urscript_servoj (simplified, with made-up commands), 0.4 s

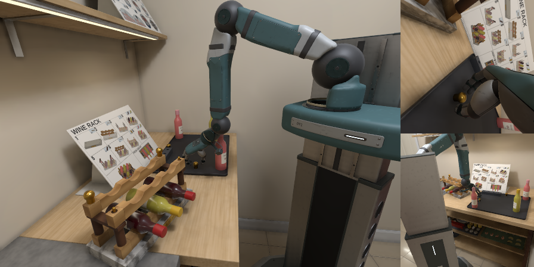R joints 65 57 123 -43 -35, 256 -431 35, -24 -31 -92, 80 -60 0, 37, tips 15 21 124, 21 73 126, 4 73 125. Torso joints 772. Base. Camera 668 268 462, -50 -80 -34, -83 55 -4
servoj([1.1292, 0.9977, 2.1457, -0.7446, -0.6176])
rq_move(157)
set_thumb([0.015, 0.021, 0.124])
set_index([0.021, 0.073, 0.126])
set_middle([0.004, 0.073, 0.125])
set_torso([0.772])
set_base([0.000, 0.000, 0.0000])

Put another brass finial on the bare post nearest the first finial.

servoj([1.1296, 1.0173, 2.1348, -0.7545, -0.6181])
rq_move(164)
set_thumb([0.015, 0.024, 0.124])
set_index([0.021, 0.069, 0.126])
set_middle([0.004, 0.070, 0.125])
set_base([0.000, 0.000, 0.0005])
